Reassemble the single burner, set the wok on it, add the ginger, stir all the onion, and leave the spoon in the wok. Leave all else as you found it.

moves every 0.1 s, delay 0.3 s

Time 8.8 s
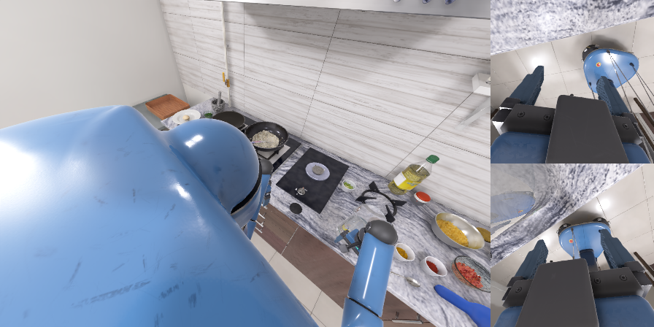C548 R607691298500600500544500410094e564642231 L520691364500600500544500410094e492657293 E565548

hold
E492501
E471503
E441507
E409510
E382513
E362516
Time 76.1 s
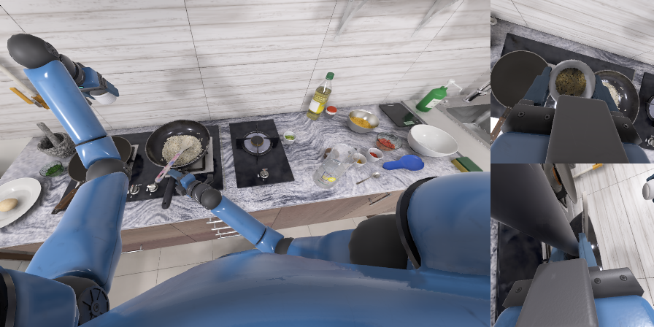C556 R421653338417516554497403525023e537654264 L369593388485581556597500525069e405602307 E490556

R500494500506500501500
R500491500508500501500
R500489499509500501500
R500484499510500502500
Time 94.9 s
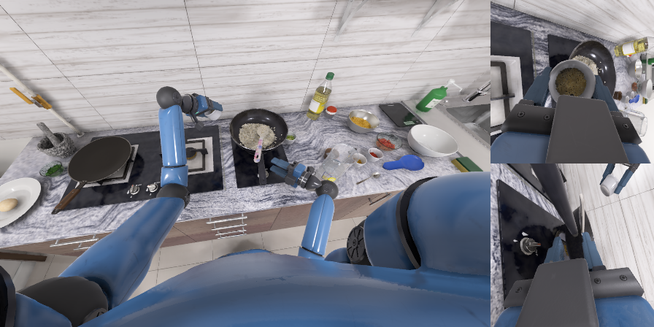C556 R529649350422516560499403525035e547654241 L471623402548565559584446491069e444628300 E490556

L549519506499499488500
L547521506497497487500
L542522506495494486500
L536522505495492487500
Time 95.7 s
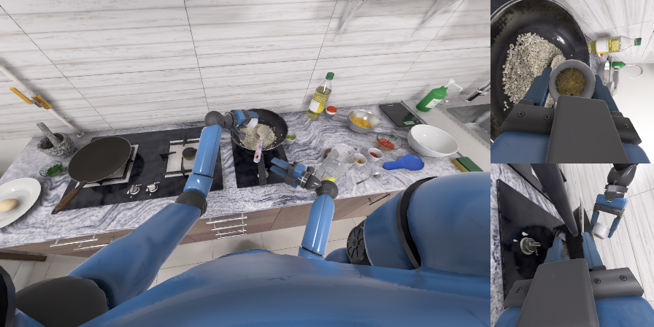C556 R529649350422516560499403525035e547654241 L509640407563549560560420501069e458631295 E490556

L499499500479484480500
L500499500474481475500
L500499500472479473500
L500499500472479473500
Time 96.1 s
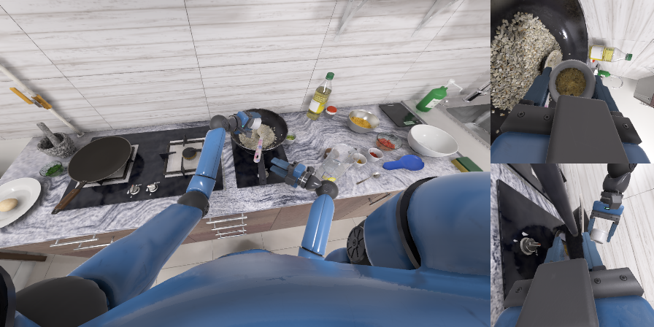C556 R529649350422516560499403525035e547654241 L512642408564547561533412534069e459631295 E490556

L500499500472479473500
L499499500472479473500
L499499499472479473500
L500499499472480473500
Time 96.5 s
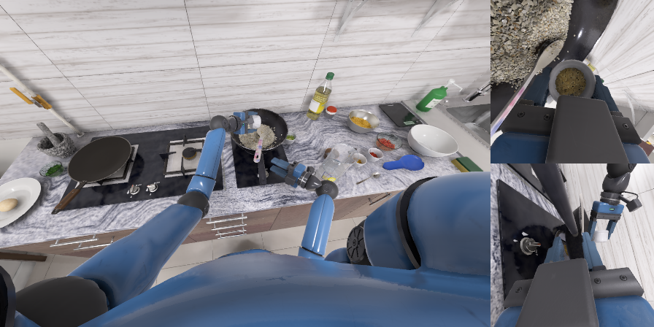C556 R529649350422516560499403525035e547654241 L512641408564546562481432571069e458631295 E490556

L500499500476483477500
L500499500482487482500
L500499500492493488500
L500498500500497492500
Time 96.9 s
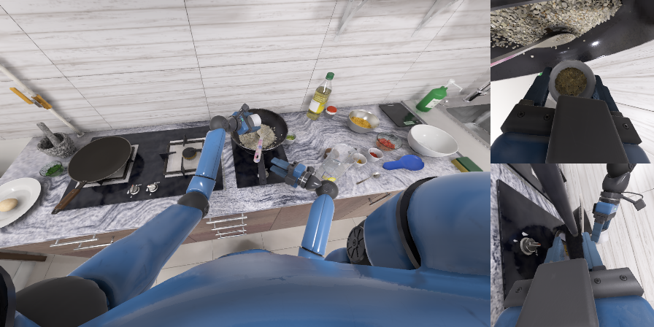C556 R529649350422516560499403525035e547654241 L512641408564546562442477578069e458631295 E490556

L501496500505499491500
L501494500508499489500
L501492500509499487500
L501491500509499485500
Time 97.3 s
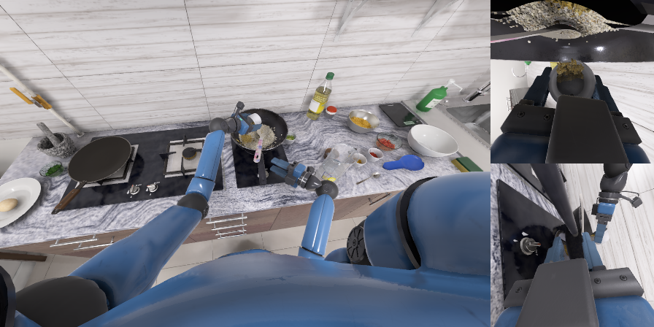C556 R529649350422516560499403525035e547654241 L512640408567538564436486575069e458633293 E490556

L501490501510500485500
L500489500510500486500
L500486500509499487500
L500486500509500488500
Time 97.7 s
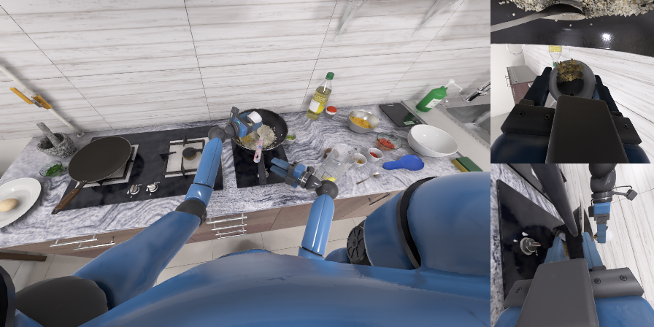C556 R529649350422516560499403525035e547654241 L512637408571514569432489573069e456636290 E490556

L500489499507500490500
L499492500505500493500
hold
L500497499
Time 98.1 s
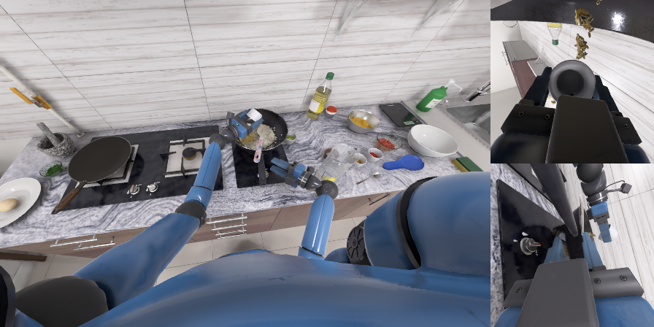C556 R529649350422516560499403525035e547654241 L512631408571492570430492571069e456637289 E490556

L501499499
hold
L500499500
hold
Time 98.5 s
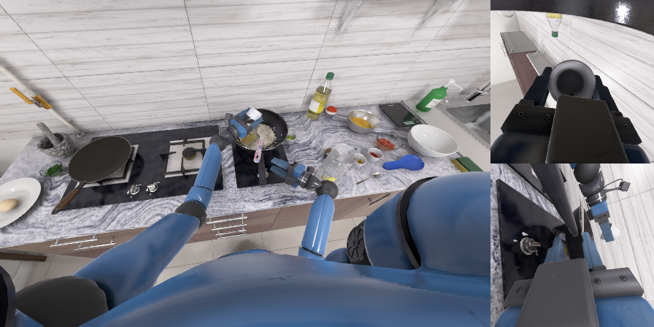C556 R529649350422516560499403525035e547654241 L512631408571489569430492571069e456637289 E490556

hold
hold
hold
hold
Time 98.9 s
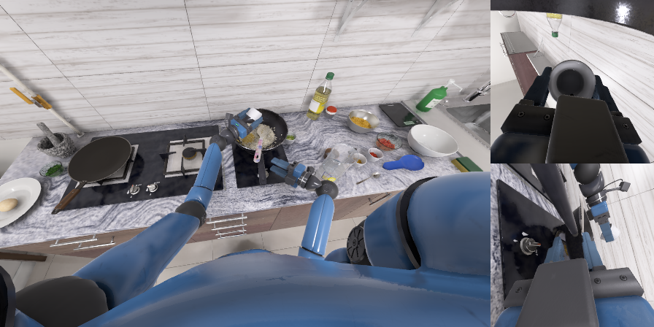C556 R529649350422516560499403525035e547654241 L512631408571489569430492571069e456637289 E490556

hold
hold
hold
hold
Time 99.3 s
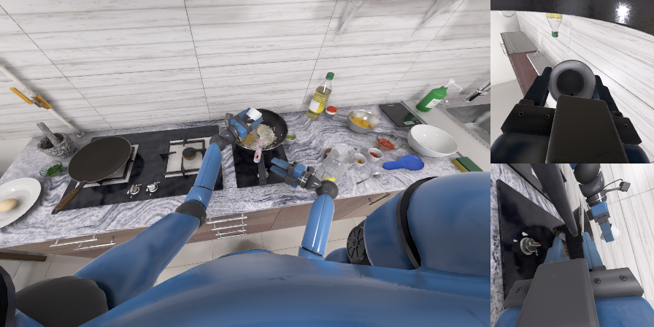C556 R529649350422516560499403525035e547654241 L512631408571489569430492571069e456637289 E490556

hold
hold
hold
hold
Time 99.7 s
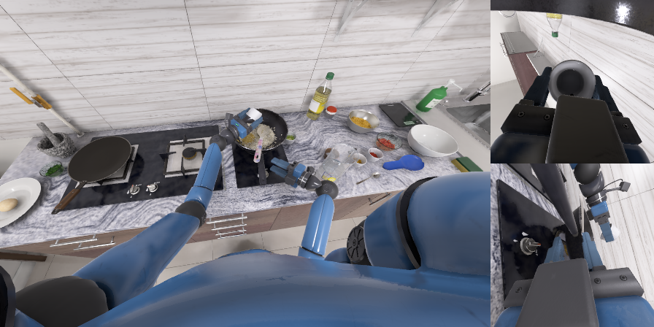C556 R529649350422516560499403525035e547654241 L512631408571489569430492571069e456637289 E490556

hold
hold
hold
R500499500
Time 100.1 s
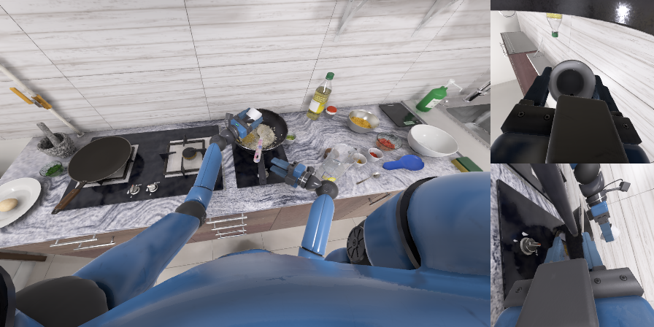C556 R529649350422516560499403525035e547654241 L512631408571489569430492571069e456637289 E490556

R500495500e500496500 L500495499e500496499
R500489500e500489500 L500488499e500489499
R500482499e500482500 L500481500e500482500
R500476499e500480500 L500476500e500480500
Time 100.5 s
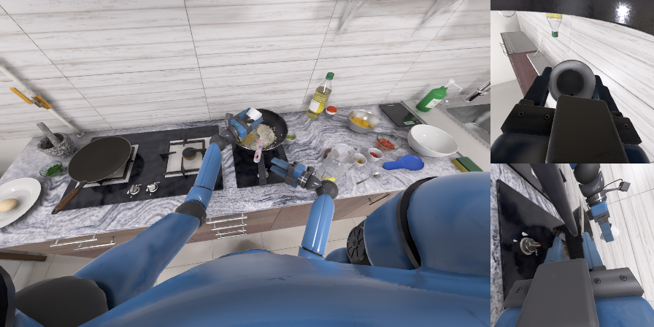C556 R529649350422516560499403525035e547654241 L512630408571489569430492571069e456637289 E490556

R500475499e500480501 L500474499e500480500
R500476500e500480501 L500476499e500480499
R500479500e500480500 L500479500e500480499
R500481500e500480500 L500481500e500480500
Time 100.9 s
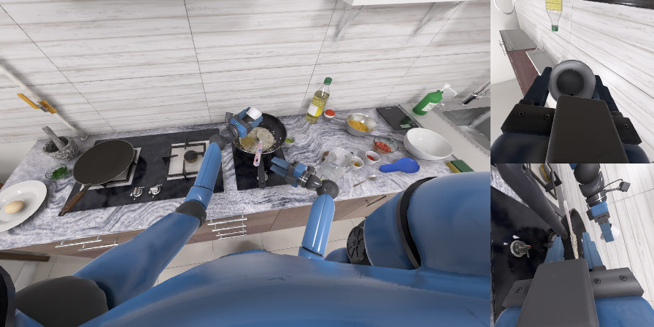C556 R529647350422516560499403525035e547655242 L512629408571489569430492571069e456638289 E490556

R500481500e500480499 L500481500e500480500
R500479499e500480500 L500479499e500480500
R500480499e500480500 L500479499e500480499
R500480500e500480500 L500480500e500480500
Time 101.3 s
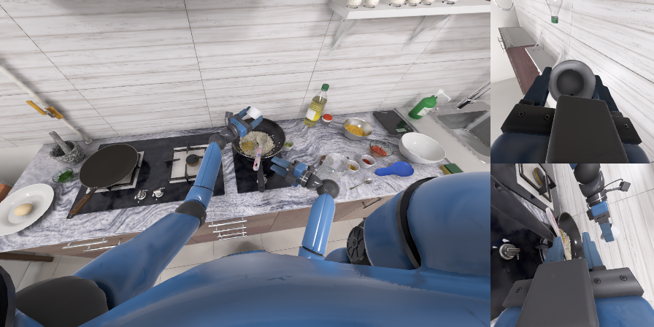C556 R529647350422516560499403525035e547655242 L512629408571489569430492571069e456638289 E490556

R500481500e500480500 L500481500e500480500
R500484500e500480499 L500483500e500480500
R500490500e499483498 L500490500e500484499
hold
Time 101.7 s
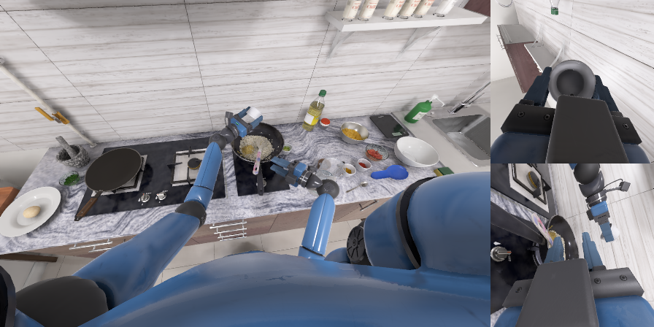C556 R529647350422516560499403525035e547654242 L512629408571489569430492571069e456637289 E490556

R500499499 L500499499
hold
hold
hold
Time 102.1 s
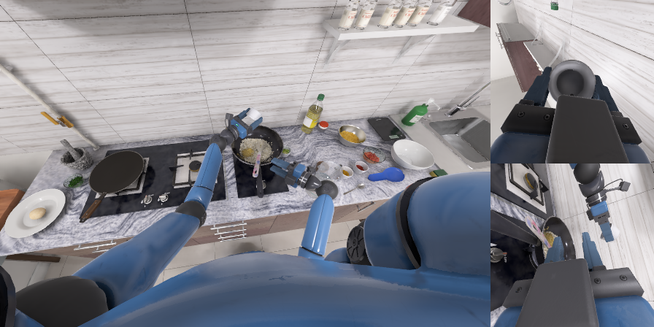C556 R529649350422516560499403525035e547654241 L512631408571489569430492571069e456637289 E490556

hold
hold
hold
L500499500
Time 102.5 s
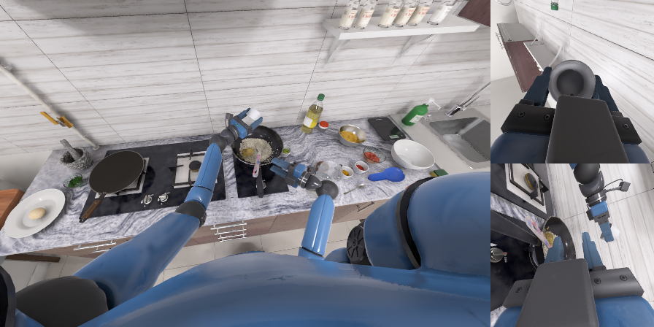C556 R529649350422516560499403525035e547654241 L512631408571489569430492571069e456637289 E490556

hold
R499500500498502500500 L500499500507499507500
R498501500496504501515 L500499500517497516500
R496501500494507502500 L500499499526496524500
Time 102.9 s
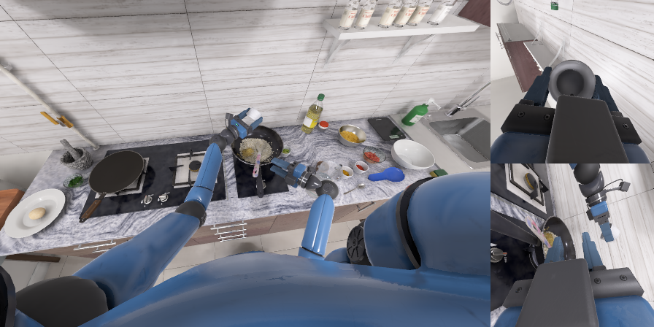C556 R529649350422516560499403525035e547654241 L512631408571489569430490571069e456637289 E490556

R495502500491510503500 L500499499532496530500
R494503500489512504500 L500499499534495532500
R493503500488513504500 L500499500535495533500
R493503499488513504500 L500500500536495534500
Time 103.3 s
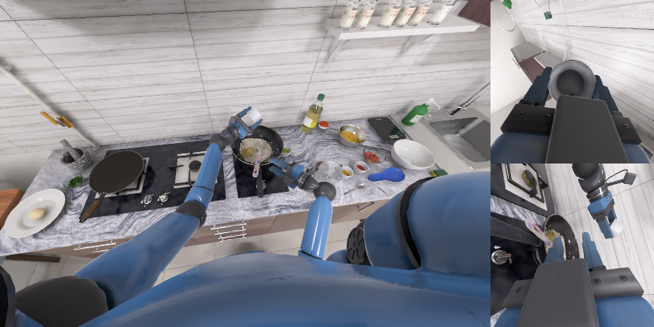C556 R528650350428520566505406534035e546653236 L512630408572489569438445556069e456637289 E490556

R494504499488513505500 L500500500536495534500
R494504500488513505500 L500500500535495534500
R494504500488513504500 L500499500536495534500
R494504499488513504500 L500499500536495534500
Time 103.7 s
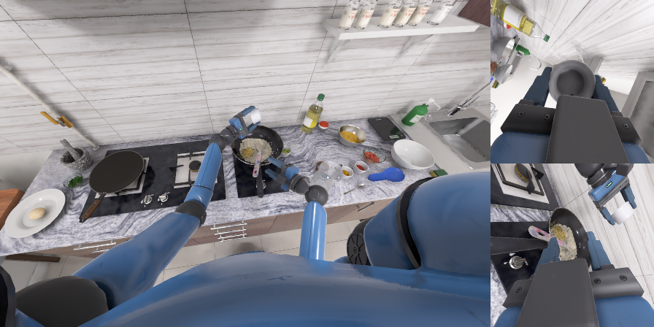C556 R525651350440529575519415548050e548651229 L512631408572489569477403509069e456636289 E490556

R494504498488513504500 L500500500535495533500
R494504499489513505500 L500500499531495529500
R494503499490513506500 L499499499524496523500
R493504499491514507500 L493500498513497516500
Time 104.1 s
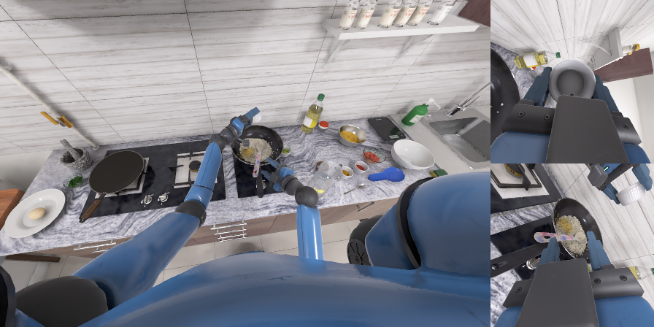C556 R522653350454540579535426558050e554651226 L512631408572490569528414458069e456636289 E490556

R492504499492515508500 L483502497503498510500
R492504499494515509500 L470505494496497509500
R492504499496515510500 L457506491493496512500
R492503499499515510500 L449507490491495514500
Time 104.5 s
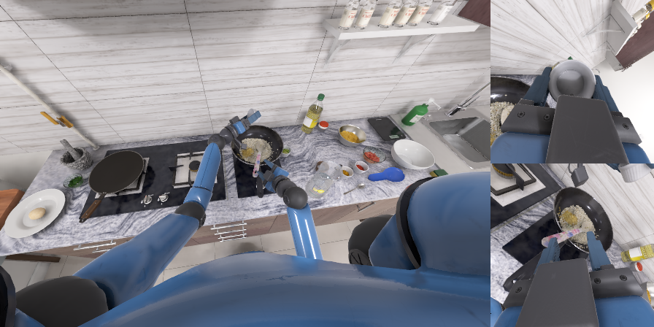C556 R519655349466547581554439558050e559651228 L508631408571494570551436443069e454638287 E490556

R492503499501515511500 L447507489490495515500
R493504499502514511500 L446508489490495516500
R494503500503514511500 L446508489491495516500
R494503500503514511500 L447508489491495515500
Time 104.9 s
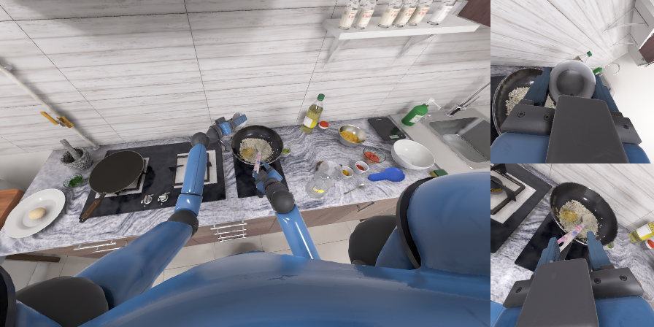C556 R515657349478545587574450545050e565651231 L488634403565518574567441455069e448642282 E490556

R493503500504514511500 L446507489490495516500
R493503500504514512500 L445507489490495516500
R493503499504514512500 L445507489491495516500
R494504499504514511500 L445507488491495516500
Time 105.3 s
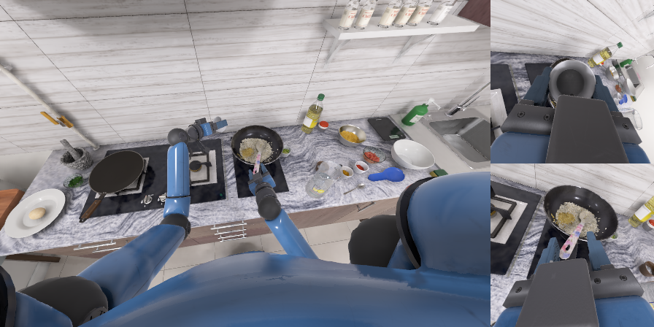C556 R512658349490538592589462525050e568652235 L464638398551543574583454469069e441643280 E490556

R494503499504514511500 L446506488490495516500
R494503499504514511500 L445506488490495516500
R493504499504514511500 L445506488491495515500
R493504498503513511500 L446506488491495515500
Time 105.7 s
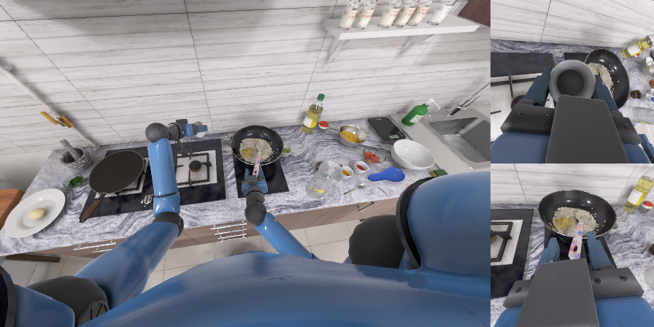C556 R509660349504532595597478503050e567653242 L439641392532564570594472482069e436641282 E490556

R494503498503512510500 L449505488491495515500
R496502498503510508500 L460503490492497512500
R497502499502507505500 L472502493495498508500
R499501500501504503500 L486501497498499505500
